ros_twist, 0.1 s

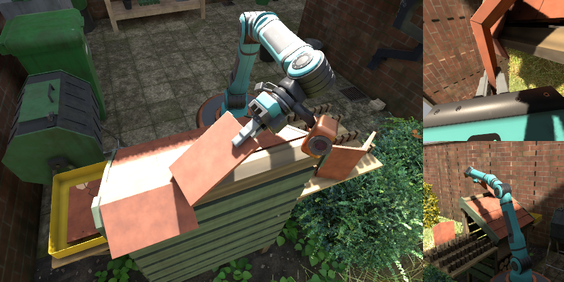R 843 365 1191, 73 -40 -56, -50 25 -83, 11. Base. Camera 1204 502 1630, -57 -34 -75, -51 86 0

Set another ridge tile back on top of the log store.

twist: {linear: {x: -0.035, y: 0.111, z: -0.136}, angular: {x: -0.66, y: -0.09, z: 0.06}}
gripper: {position: 0.008}
cmd_vel: {linear: {x: 0.000, y: 0.000}, angular: {z: 0.00}}
